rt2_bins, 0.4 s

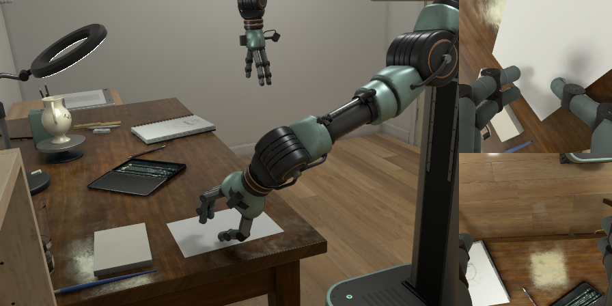R 331 -388 953, 0 0 -100, 0 100 0, 126, tips 0 -75 146, 12 74 147, -12 74 147. L 647 181 786, 38 -55 -74, -43 61 -67, 31, tips 0 24 146, 12 -23 146, -12 -23 146. Camera 840 949 1220, -27 -90 -34, -95 31 -7

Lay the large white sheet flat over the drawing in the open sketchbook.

0 128 128 128 128 128 128 0 128 128 128 128 128 128 128 128 128 128 128 120 128 128 128 194 128 128 128 128 128 128 128 128 128
